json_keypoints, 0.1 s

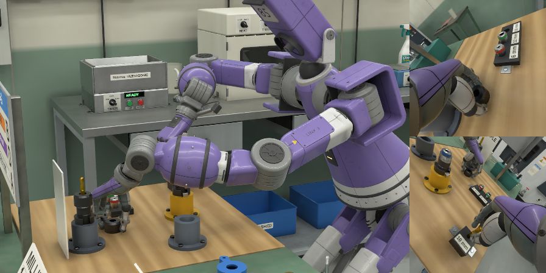R 448 -157 73, 0 -1 -100, 94 35 0, 13, tips 15 33 125, 24 61 125, 6 61 125, -10 40 66. L 691 68 16, 0 0 -100, -62 78 0, 41, tips 15 -18 124, 24 -74 125, 6 -75 125, -10 -40 66. Base. Camera 1065 1591 636, -36 -90 -25, -93 38 -1
{"right": {"points": [448.2, -156.7, 193.1, 432.4, -163.1, 73.2, 463.2, -151.6, 73.0], "thumb": [15.1, 33.1, 124.9], "index": [24.1, 61.0, 125.5], "middle": [6.3, 61.1, 125.3], "ring": [-9.5, 40.4, 66.1]}, "left": {"points": [690.9, 68.5, 136.0, 671.6, 91.9, 16.0, 709.6, 44.4, 16.1], "thumb": [15.3, -18.4, 124.3], "index": [23.6, -73.9, 125.1], "middle": [6.2, -74.6, 125.1], "ring": [-10.0, -40.4, 65.5]}, "base": [0.0, 0.0, 0.000]}

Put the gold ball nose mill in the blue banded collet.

{"right": {"points": [447.9, -157.5, 189.9, 436.7, -162.2, 70.0, 458.6, -154.0, 69.9], "thumb": [15.1, 39.1, 124.9], "index": [24.1, 56.0, 125.5], "middle": [6.3, 56.1, 125.3], "ring": [-9.5, 40.4, 66.2]}, "left": {"points": [690.7, 68.5, 136.1, 673.7, 89.1, 16.1, 707.2, 47.3, 16.1], "thumb": [15.3, -22.4, 124.3], "index": [23.6, -69.9, 125.1], "middle": [6.2, -69.6, 125.0], "ring": [-10.1, -41.1, 65.0]}}
